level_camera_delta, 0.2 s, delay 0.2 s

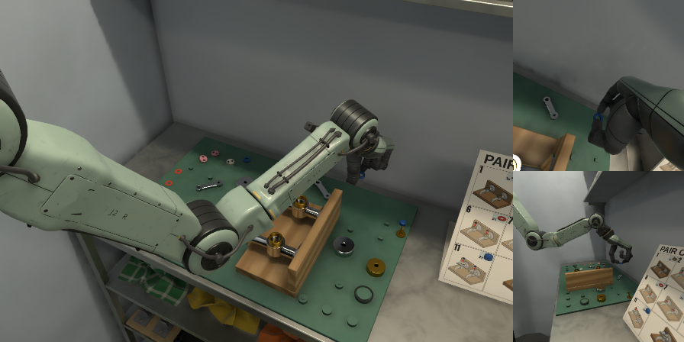R 226 703 765, 0 100 0, 63 0 78, 7, tips 23 36 129, 24 72 131, 8 54 76, -14 51 67. Base. Camera 841, -2 66 75, 100 3 0

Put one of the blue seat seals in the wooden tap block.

R425480479499500501493t500506498i501494498m500500500r500499501 B500500500
